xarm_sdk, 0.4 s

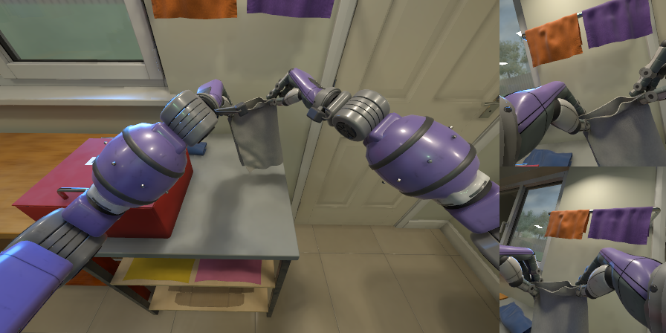R 645 -59 1146, 53 61 -59, 71 8 70, 0, tips 14 39 126, 21 52 126, 4 51 126, -12 47 122. L 647 55 1114, 62 -29 -73, -79 -25 -56, 0, tips 15 -38 125, 20 -52 126, 3 -48 126, -13 -47 122. Base. Head 0 42. Camera 161 0 1343, 74 0 -67, 0 -100 0
right.set_servo_cartesian([644.7, -59.5, 1145.6, 130.2, -22.9, 120.9])
right.set_gripper_position(0)
right.move_thumb(14.0, 38.8, 125.7)
right.move_index(21.1, 51.7, 126.0)
right.move_middle(4.4, 51.0, 126.1)
right.move_ring(-12.1, 47.3, 122.0)
left.set_servo_cartesian([647.1, 54.7, 1114.3, -142.5, -22.6, -88.5])
left.set_gripper_position(0)
left.move_thumb(15.3, -37.9, 125.3)
left.move_index(19.6, -51.8, 126.0)
left.move_middle(3.5, -47.6, 125.9)
left.move_ring(-12.7, -47.2, 121.8)
base.move(0.0, 0.0, 0.0)
head.move(0.0, 42.0)

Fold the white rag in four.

right.set_servo_cartesian([658.2, -70.5, 1130.4, 127.4, -27.2, 123.1])
right.move_thumb(17.2, 63.4, 116.2)
right.move_index(19.4, 38.1, 120.5)
right.move_middle(4.8, 43.6, 122.4)
right.move_ring(-12.0, 47.2, 122.0)
left.set_servo_cartesian([659.0, 50.4, 1119.0, -138.3, -12.3, -93.5])
left.move_thumb(16.7, -60.6, 116.4)
left.move_index(19.5, -37.0, 120.1)
left.move_middle(4.5, -41.3, 122.4)
left.move_ring(-12.7, -47.4, 121.8)
base.move(-0.2, 0.1, 0.0)
